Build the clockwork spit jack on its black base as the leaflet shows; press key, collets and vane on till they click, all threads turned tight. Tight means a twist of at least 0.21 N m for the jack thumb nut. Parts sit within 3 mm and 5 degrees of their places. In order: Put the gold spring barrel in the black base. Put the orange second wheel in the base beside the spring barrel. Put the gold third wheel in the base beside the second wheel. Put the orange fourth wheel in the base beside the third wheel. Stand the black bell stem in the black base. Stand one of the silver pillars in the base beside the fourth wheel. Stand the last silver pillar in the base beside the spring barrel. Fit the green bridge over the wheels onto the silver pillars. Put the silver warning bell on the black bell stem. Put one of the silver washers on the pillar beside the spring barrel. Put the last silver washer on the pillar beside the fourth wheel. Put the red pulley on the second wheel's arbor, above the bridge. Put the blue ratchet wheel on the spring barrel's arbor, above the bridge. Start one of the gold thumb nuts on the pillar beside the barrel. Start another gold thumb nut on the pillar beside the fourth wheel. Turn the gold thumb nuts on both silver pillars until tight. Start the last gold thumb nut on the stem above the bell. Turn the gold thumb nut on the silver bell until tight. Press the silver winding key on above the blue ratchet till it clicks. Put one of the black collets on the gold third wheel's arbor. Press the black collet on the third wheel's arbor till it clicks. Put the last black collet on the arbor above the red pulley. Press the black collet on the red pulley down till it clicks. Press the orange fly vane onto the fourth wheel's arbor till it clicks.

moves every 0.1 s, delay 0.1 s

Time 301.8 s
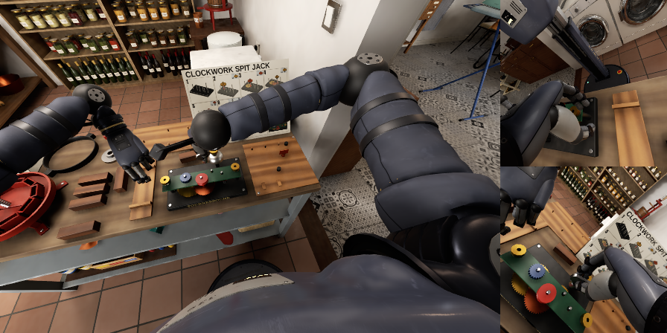C555 R466602332497600507457493590000t516540624i526554625m510556625r490543556l478542551e555547333 L420613323500600500440501580034t515478624i523429626m506429625r490460566l478460559e384563272

R467508484500514500500
R477518489500509500500e464511491
R489524495e481510495
R497521499t505531484m495483490
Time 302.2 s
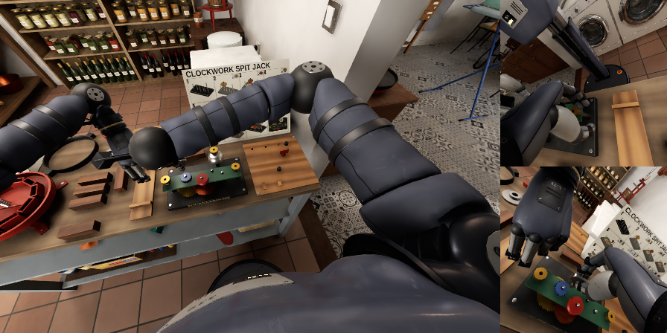C555 R452604325499600507478493597000t516540624i526554625m510556625r490543556l478542551e532550330 L420613323501600500440501580034t515478624i523429626m506429625r490460566l478460559e384563272

R501511500
hold
hold
hold
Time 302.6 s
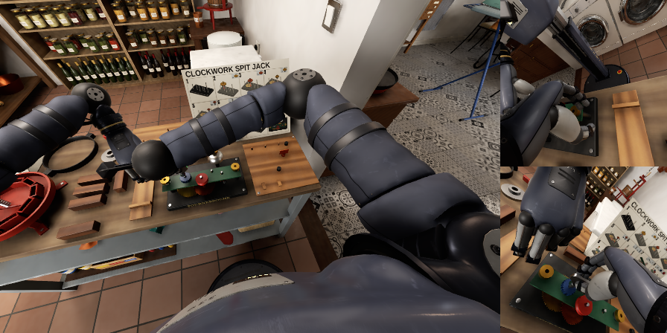C555 R451610325499600507478493597000t517540624i526554625m509556625r490543556l478542551e531552329 L420613323500600500440501580034t515478624i523429626m506429625r490460566l478460559e384563272

R500500499501505498500
R501501499501510497500
R501503500501508498500
R500503500
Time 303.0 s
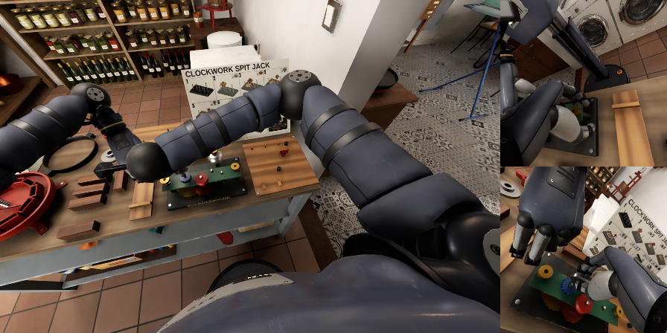C555 R451610325502600508485493599000t517540624i526554625m509556625r490543556l478542551e528553328 L420613323500600500440501580034t515478624i523429626m506429625r490460566l478460559e384563272

R501503500
R501503500
hold
R500501500
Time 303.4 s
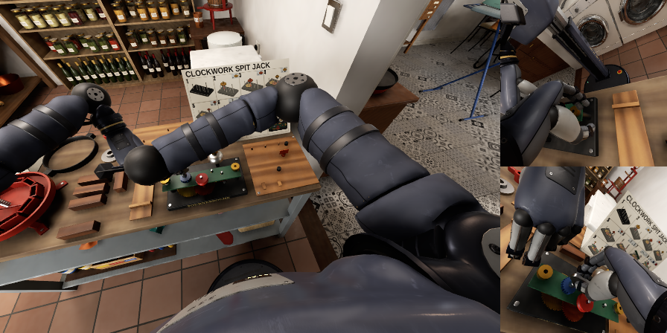C555 R451612325502600508487492599000t517540624i526554625m509556625r490543556l478542551e527553328 L420613323501600500440501580034t515478624i523429626m506429625r490460566l478460559e384563272

R500501500
hold
R500501500
R500503500
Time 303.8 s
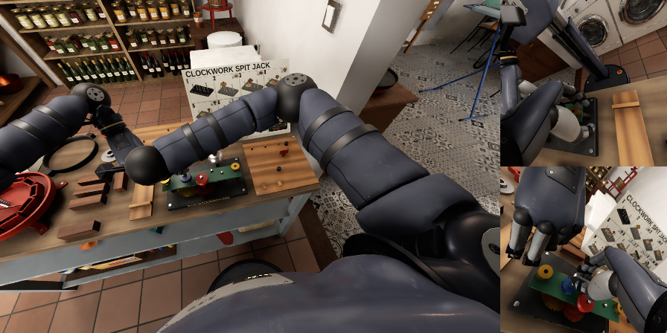C555 R451612325502600508487492599000t517540624i526554625m509556625r490543556l478542551e527554328 L420613323501600500440501580034t515478624i523429626m506429625r490460566l478460559e384563272

R500505500t506531484
R500507500
R500508500
R500510500
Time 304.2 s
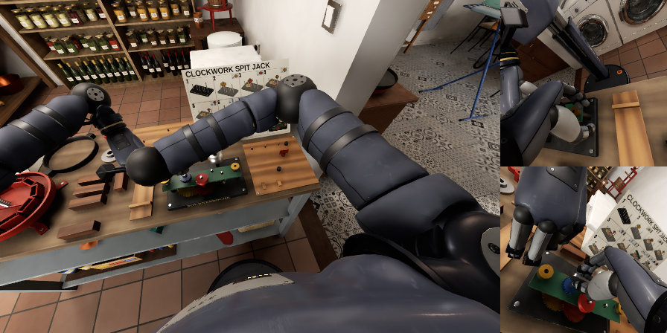C555 R451613325502600509487492599000t517540624i526554625m509555624r490543556l478542551e527554328 L420613323500600500440500580034t515478624i523429626m506429625r490460566l478460559e384563272

R500510500
hold
hold
R500507500
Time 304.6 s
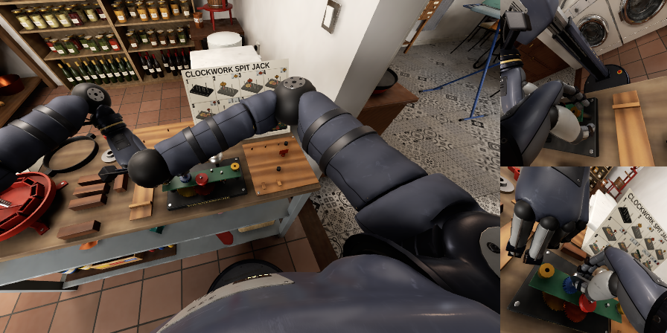C555 R451614325502600509488492599000t517540624i526554625m509555624r490543556l478542551e526555328 L420613323500600500440500580034t515478624i523429626m506429625r490460566l478460559e383563272

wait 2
R500504500
R500501500t505524489i496489495m496486492
R500500500t502508497i498496499m498495498
Rt500499500i500501500m500501500
Rt500498500i501502500m501502500
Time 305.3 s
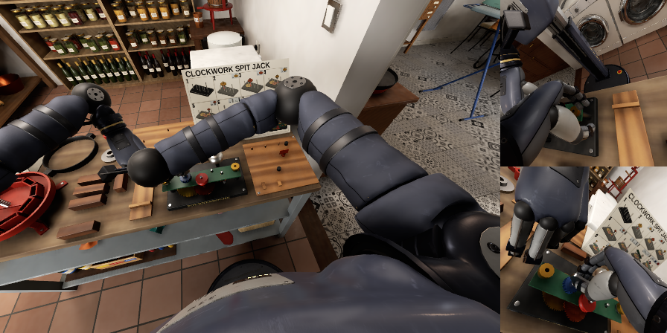C555 R451614325502600508487492599001t517540624i526555625m509556624r490543556l478542551e527555328 L420613323501600500440501580034t515478624i523429626m506429625r490460566l478460559e384563272

Rt500497500i501503500m501503500
Rt500496500i500504500m501504500
Rt499494500i499506500m499505500r500498504l500499502
Ri498504500m498503500r500499503l500498505
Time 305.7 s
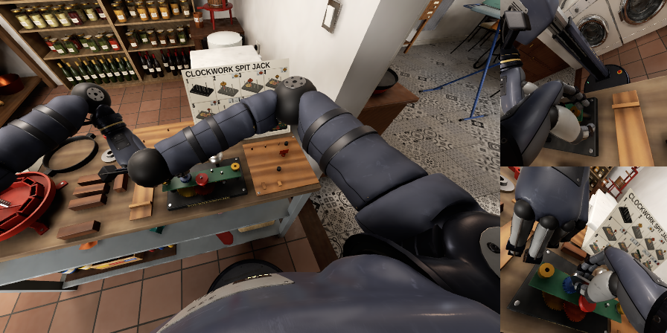C555 R451614325502600508487492599007t516536624i526558625m510559625r490543556l478542551e527555328 L420613323501600500440501580034t515478624i523429626m506429625r490460566l478460559e384563272

R500497500r500498507l500499504
R500486500t499499500m498500500r500500504
R502474501t499497500i499503500m499503500r500500504l501499503e503483502
R511469506r500500502
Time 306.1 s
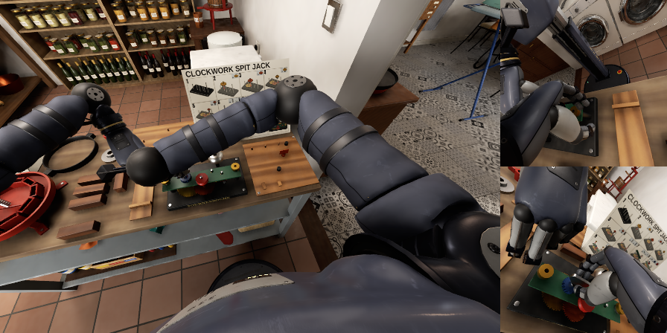C555 R451611325502600508487492599015t516532624i525562625m508562625r490541562l478540556e527554328 L420613323501600500440501580034t515478624i523429626m506429625r490460566l478460559e384563272

R521471512500499500500r500500502l501499503
R533487519499499500500
R542505525499499500500r500499501e548500511
R545514527499499500500r500499501l500500501e554503509
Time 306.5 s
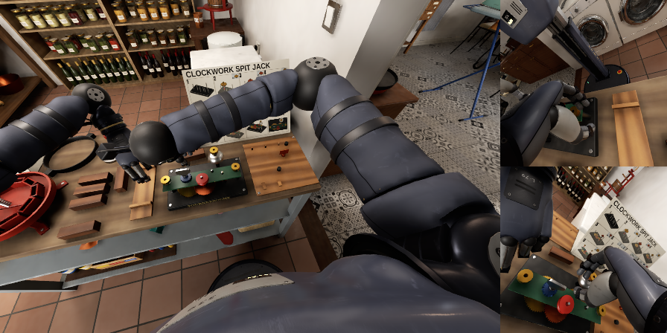C555 R460601330502600508486492599021t515529624i524565625m507565625r490541564l479539559e537548331 L420613323501600500440501580034t515478624i523429626m506429625r490460566l478460559e384563272

R545515526499498500500r500499501e555504505
R544514526e553505501
R544513526500499500500e553505498
R544514526499499501500e553505493
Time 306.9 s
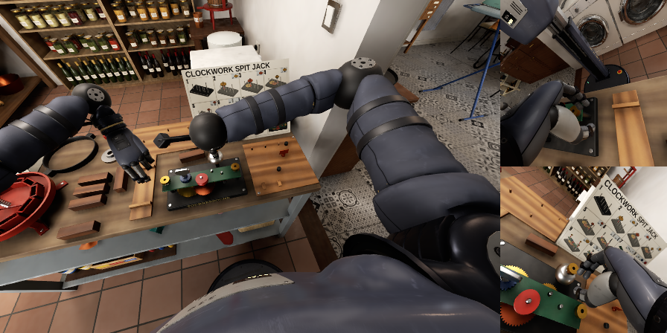C555 R479607341502600507484494599021t515529624i524565625m507565625r490540566l479539559e560549333 L420613323501600500440501580034t515478624i523429626m506429625r490460566l478460559e384563272

R545514526499499501500e552503491
R545513526500499500500
R544513526500498500500
R543514526
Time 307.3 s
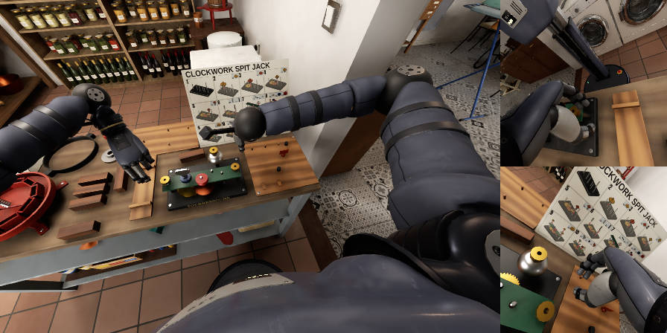C555 R499613352501600506483494598021t515529624i524565625m507565625r490540566l479539560e583551328 L420613323501600500440501580034t515478624i523429626m506429625r490460566l478460559e384563272

R544514526499499500500e539502481
R545513527499499500500e535501480
R545513527500499501500e533500479
R544514526500499501500
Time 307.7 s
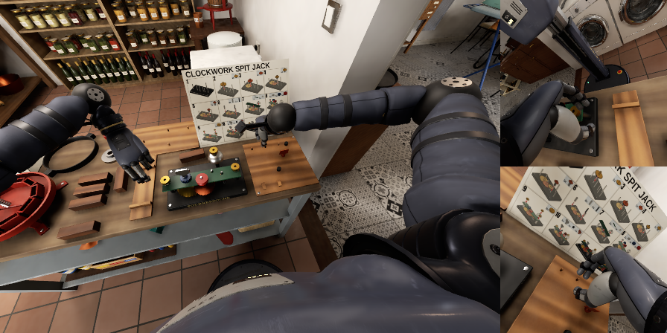C555 R518619363501600505481496598021t515529624i524565625m507565625r490540566l479539560e600553320 L420613323501600500440501580034t515478624i523429626m506429625r490460566l478460559e384563272

R544514526500499500500
R543515526499499500500
R540516524499498501500
R527519516
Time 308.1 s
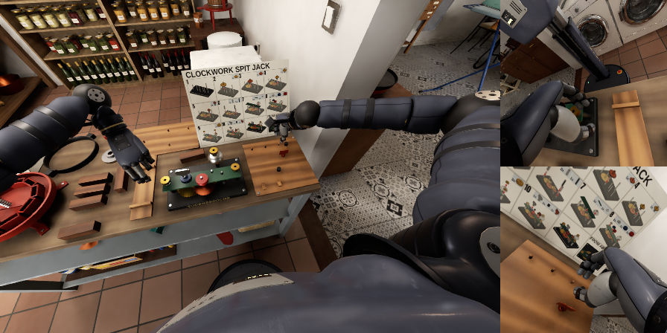C555 R537626374500600504479496598021t515529624i524565625m507565625r490540566l479539560e611554312 L420613323501600500440501580034t515478624i523429626m506429625r490460566l478460559e384563272

R514520507
R504513502
hold
hold
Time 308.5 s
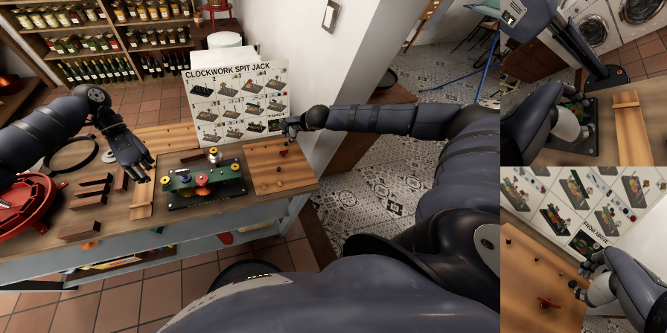C555 R545633378499600503477497597021t515529624i524565625m507565625r490540566l479539560e613557309 L420613323501600500440501580034t515478624i523429626m506429625r490460566l478460559e384563272

hold
hold
hold
R499505501500501499500
R499510501
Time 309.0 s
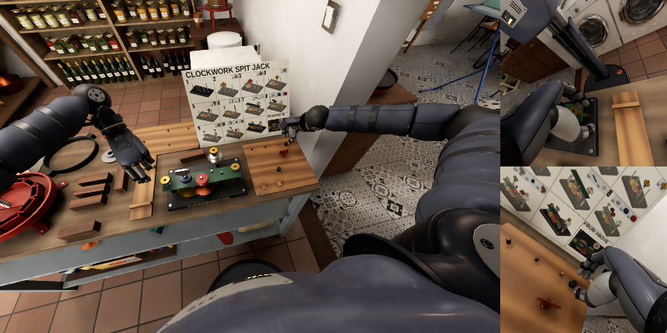C555 R545633378499600504478496597021t515529624i524565625m507565625r490540566l479539560e613557310 L420613323501600500440501580034t515478624i523429626m506429625r490460566l478460559e384563272

R499514501e494503505
R500514501t500504500i500497500m499497500
R500510500m499496500
R500506499t500504500i500496500
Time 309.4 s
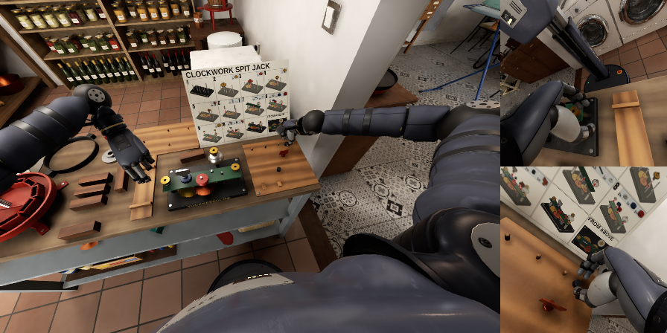C555 R545639379500600503478497598020t515529624i524565625m507565625r490540566l479539560e611558311 L420614323501600500440501580034t515478624i523429626m506429625r490460566l478460559e384563272

R500503500t500504500i500496500m500496500
Rt500504500i500496500m500496500
Rt500504500i500496500
Rt500499500i500496500m500501500
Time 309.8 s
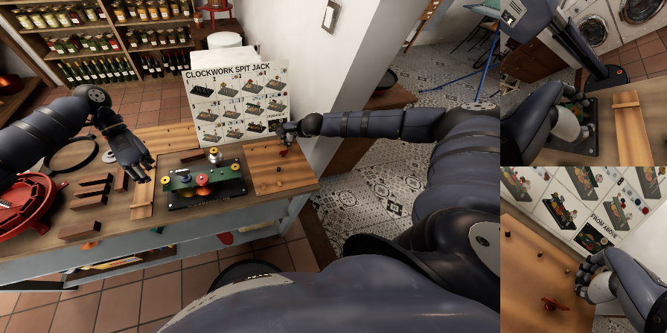C555 R545641379500600503478497598011t515534624i524560625m506560625r490540566l479539560e611559311 L420614323501600500440501580034t515478624i523429626m506429625r490460566l478460559e384563272

Rt500504498i499499499m500499499
Rt501510497i499498499m500496498r500500498l500501498
R500498500r500500497l501500497
R500487500i499497499
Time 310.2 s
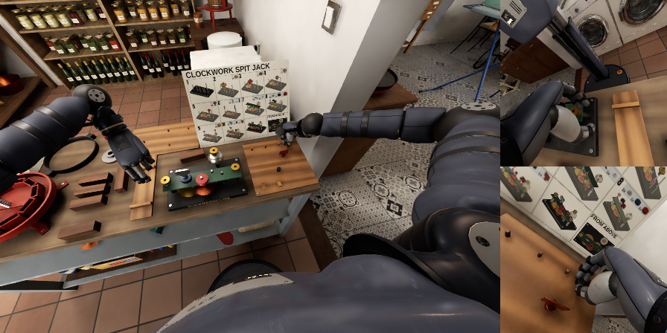C555 R545641379500600503478497598010t515535624i524559625m506560625r490540565l479539559e611559311 L420614323501600500440501580034t515478624i523429626m506429625r490460566l478460559e384563272

R497474498t501507498i499496499r500500497l501501497
R486468490500498500500r500500497l501500497
R472469481500496500500
R462476475500495500500t501508497r500500497l500500498e491490509
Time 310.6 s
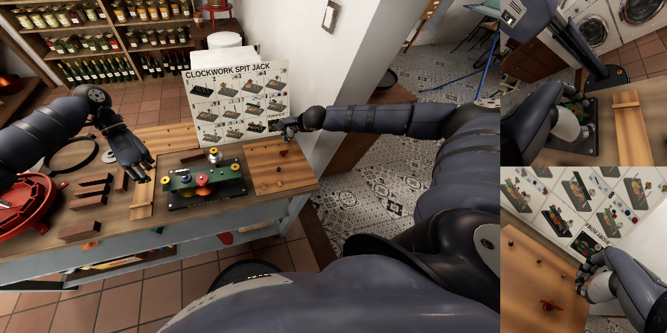C555 R542632377500600503477497597009t515536624i523559625m506560625r490540561l479540555e612556310 L420614323500600500440501580034t515478624i523429626m506429625r490460566l478460559e384563272

R458483472500494500500l500500498
R456487471500494500500t501509497i499495498m500495498r500501497
R456488470500494500500t500510497i499494498l500501498
R456488470500493500500m500494498e476498517
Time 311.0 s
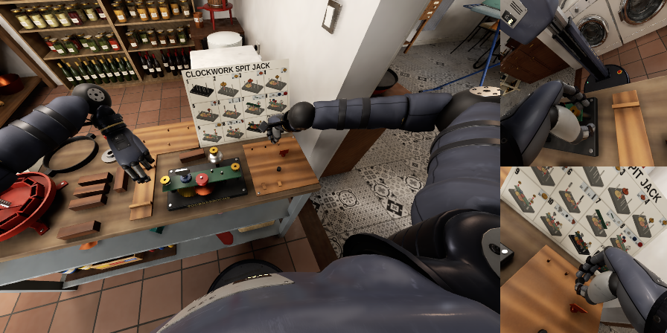C555 R525623366499600504469496595008t515536624i523559625m506560625r491540558l479539553e607553315 L420613323501600500440501580034t515478624i523429626m506429625r490460566l478460559e384563272

R456487471500493500500r499501499e473494518
R456487471499494500500l500501499e470495518
R456488470499494500500t501511497r499501499e465495518
R456488470499494500500
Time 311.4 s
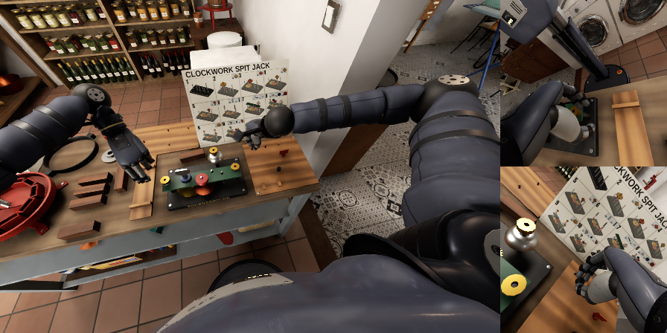C555 R506617354499600504460496592008t515536624i523559625m506559625r490541557l479541551e595552323 L420613323500600500440501580034t515478624i523429626m506429625r490460566l478460559e384563272

R456487471500494500500
R456487471500493501500r500501499
R457489471500493501500e457497511
R459498473500494500500e456499509
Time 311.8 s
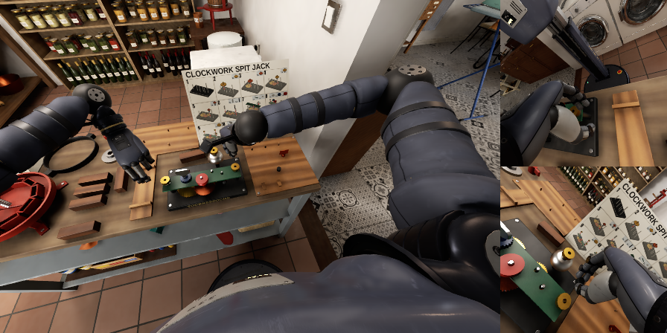C555 R486612341498600503452496588008t515536624i523559625m506559625r490542556l478541551e578551330 L420613323500600500440501580034t515478624i523429626m506429625r490460566l478460559e384563272

R465508476500495500500e460504506
R479518485
R493521496
R500515500
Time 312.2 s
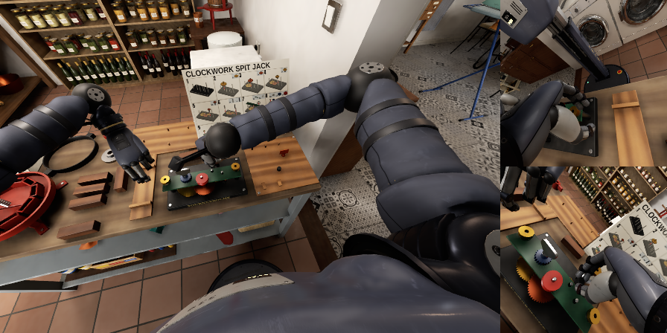C555 R472614332499600503446496584008t515536624i523559625m506559625r490542556l478541551e563552333 L420613323501600500440501580034t515478624i523429626m506429625r490460566l478460559e384563272

hold
hold
hold
R500500500501500500500
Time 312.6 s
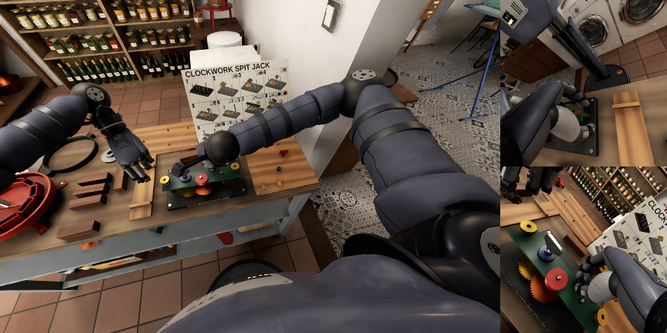C555 R471618332498600503446496584008t515536624i523559625m506559625r490542556l478541551e562555333 L420613323500600500440501580034t515478624i523429626m506429625r490460566l478460559e384563272

R501501500
R501503499
R500504500
R500504500
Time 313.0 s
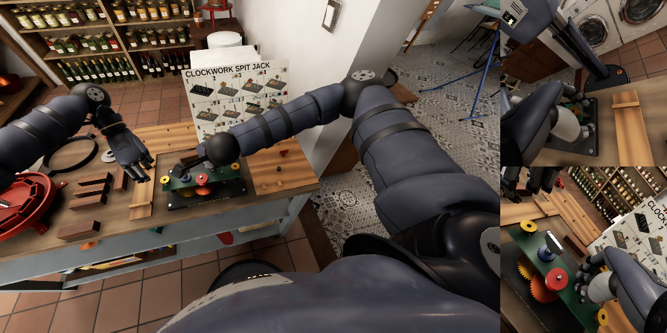C555 R472619331498600504446496584008t515536624i523559625m506559625r490542556l478541551e562555333 L420613323501600500440501580034t515478624i523429626m506429625r490460566l478460559e384563272

R500503500
R500502500
hold
hold
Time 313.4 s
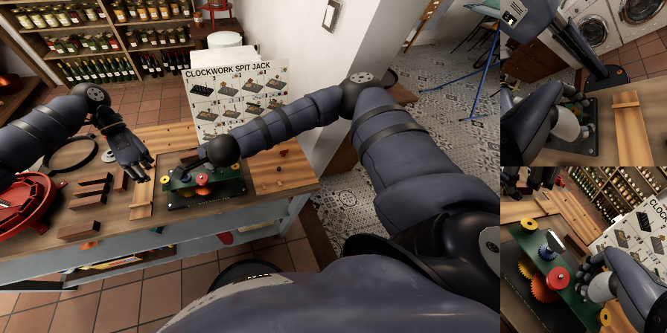C555 R472620332498600504446496584008t515536624i523559625m506559625r490542556l478541551e562556333 L420613323501600500440501580034t515478624i523429626m506429625r490460566l478460559e384563272

hold
R500501500
R500503500t501508498i500496499m499495498
Rt500503499i500499499m500498499
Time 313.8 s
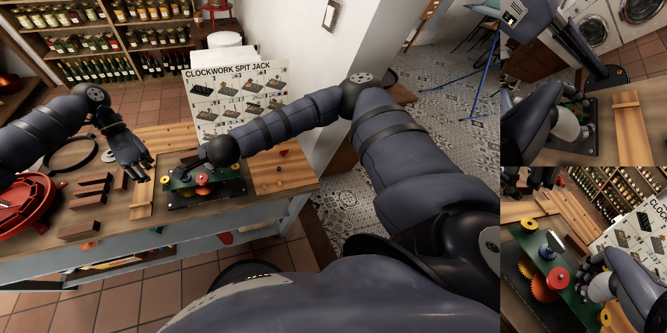C555 R472620332498600504446496584008t515536624i523559625m506559625r490542556l478541551e562556333 L420613323501600500440501580034t515478624i523429626m506429625r490460566l478460559e384563272

R500500500t500499500i500501500m500501500
Rt500498500i499503500m501503500
Rt500497500i500504500m500504500
Rt500496500i500504500m500504500
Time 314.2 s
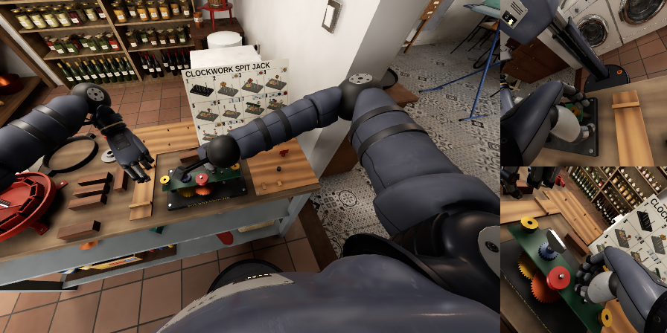C555 R471621332498600504446496584011t515534624i524560625m506561625r490542556l478541551e562557333 L420613323501600500440501580034t515478624i523429626m506429625r490460566l478460559e384563272

hold
Rt500497500r500500503l500500503 Li501499500
Ri500501500r500499503l500499503 Lt515495501i501490501m500495502r500500501
Rr500498507l501498506 Lt540474493i503465496m500477504r500500517l501501507
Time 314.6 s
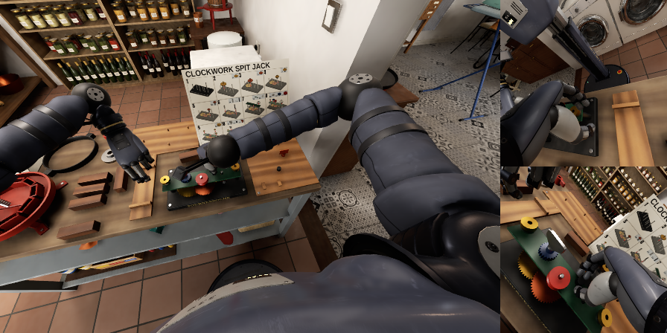C555 R471621332498600504446496584019t515530624i524564625m506564625r490542556l478541551e562557333 L420613323501600500440501580034t515478624i523429626m506429625r490460566l478460559e384563272

Rr500499504l500499504 Lt551454477i503441482m499444496r496473548l497493530
Rl500500503 Lt537439461i502443474m498429479r492422547l487459544
Rr500500502l500500502 Lt503438454i500463476m498444474r493402517l480422523
Rr500500502 Lt487458469r496423488l483429501
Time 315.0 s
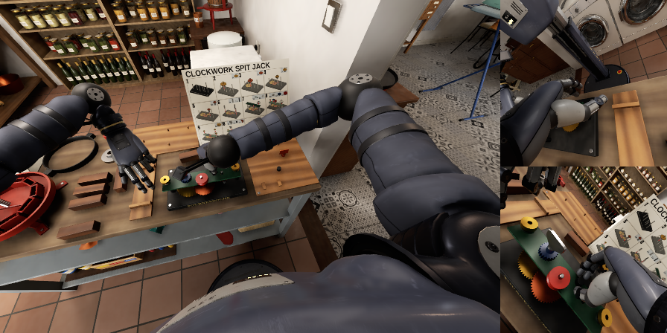C555 R471621332498600504446496584020t515529624i524564625m506564625r490541562l478540557e562557332 L420613323501600500440501580047t568437605i527374612m506377624r486437614l476454589e384563272

Rr500500502 Lt489482487i500495496m499495496r500466482l493462488
Rr500500502l501500501 Lt496500502i497510510m499510508r500489491l498489491
Rl501500501 Lt498515510i491540526m499549522r501519512l500503502
Lt489528513i491571528m500590501r504567515l507537512
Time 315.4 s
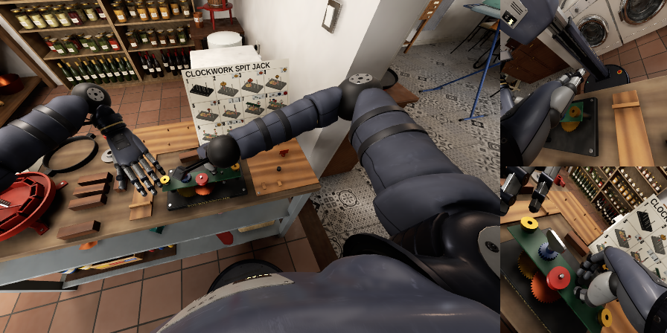C555 R471621332498600504446496584020t515529624i524564625m506564625r490541564l478539558e562557333 L420613323501600500440501580027t559399576i526360601m504352608r483360602l459386592e384563272

Rr500499501l500500501 Lt477540508i495578514m502590468r507596484l516572493
Lt469544496i499558501m503558452r506577451l516568470
Li500529496l519536460
Lr501506474l508507473
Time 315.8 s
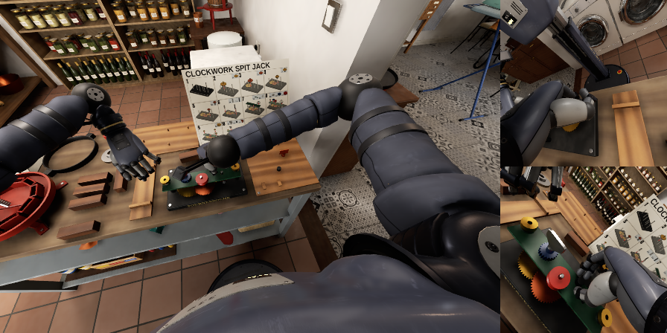C555 R471621332498600504446496584020t515529624i524564625m506564625r490540566l479539559e562557333 L420613323501600500440501580000t537436587i517442627m505453590r489454593l470454588e384563272

Li500502499m500501494r500500493l502501491
R500497499 L501498500t497502499i500503499m500500496l501500495
R500485499 L502486500t498502499l500500497e499487501
R503473500 L506475501i500500501e500479504
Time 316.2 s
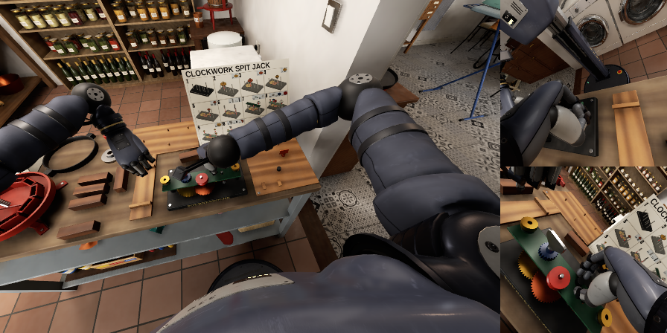C555 R471620332498600504446496584020t515529624i524564625m506564625r490540566l478539559e562556333 L420613323501600500440501580000t524455581i517452625m506457575r490460567l478461562e384562272

R515469504501502500500 L519476505498496498500i500499500e506486510
R529473506500505500500 L535484508494491495500t499500500i500499500e513499516
R542489510500507500500 L546492512492488494500i500501500e518504520
R550506513500508500500 L551498514492487494500i500502499e520507520
